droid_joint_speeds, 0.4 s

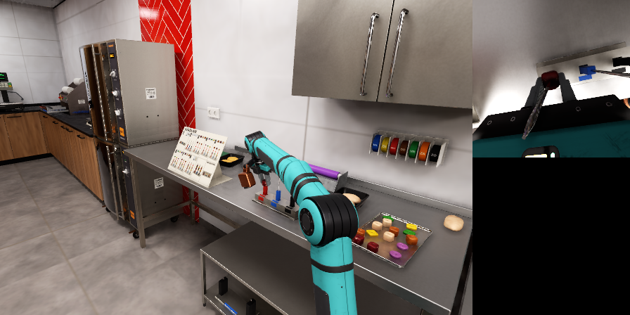R joints -72 14 74 -18 83 -116, 359 715 108, 34 6 -94, 16 -99 0, 29. Base. Camera -396 -180 602, 52 80 -31, 84 -55 1

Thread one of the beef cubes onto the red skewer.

[0.00, 0.00, 0.00, 0.00, 0.01, 0.00, 0.61, 0.000, 0.000, 0.000]
